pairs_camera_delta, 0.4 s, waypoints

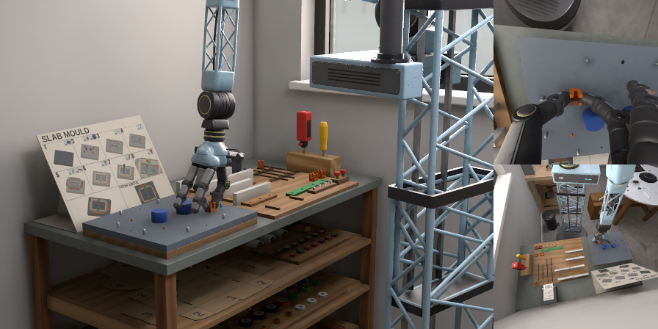R -105 106 2229, -7 99 13, -61 6 -79, 15, tips 0 -20 175, 30 99 175, 0 18 177, -30 104 173. Base. Camera 1543, -1 -97 -23

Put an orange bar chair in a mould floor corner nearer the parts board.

position x=+0 y=+6 z=+1 rotation rx=+0.2 ry=+0.0 rz=+0.0 grip=-14 thumb thumb_x=+0 thumb_y=+19 thumb_z=-8 index index_x=+0 index_y=+0 index_z=+0 middle middle_x=+0 middle_y=-28 middle_z=-13 ring ring_x=+0 ring_y=+4 ring_z=-3 | base forward=+0 left=+0 turn_left=+0.0
